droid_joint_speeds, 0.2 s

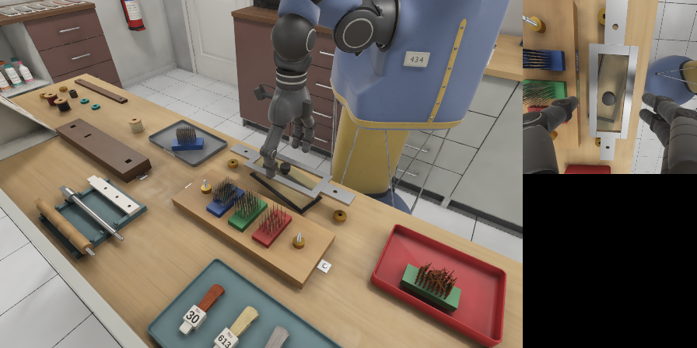R joints -9 127 11 135 -62 24 3, 498 -448 97, 1 0 -100, -82 58 0, 106, tips 0 -65 176, 15 63 178, -15 63 178. Torso joints 496. Base. Camera 1036 -486 512, -75 -3 -66, -3 100 -1

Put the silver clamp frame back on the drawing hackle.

[-0.05, -0.03, -0.01, 0.05, 0.03, -0.09, 0.05, 0.30, 0.000, 0.000, 0.000, 0.000, 0.000, 0.000, 0.000, 0.000, 0.000, 0.000, 0.000, 0.000, 0.00]
